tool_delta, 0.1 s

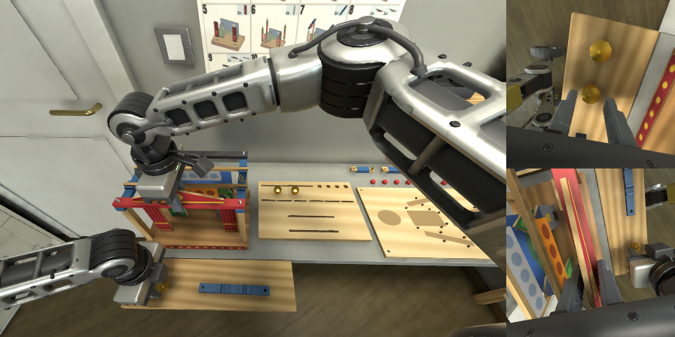R -163 366 241, 0 100 0, -2 0 -100, 19. L -231 544 121, 0 100 0, 5 0 100, 36. Base. Head -7 47. Camera 592, 0 73 68, 100 0 0

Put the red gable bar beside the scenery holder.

R500500493500500500492 L500500500500500500500 B500500500
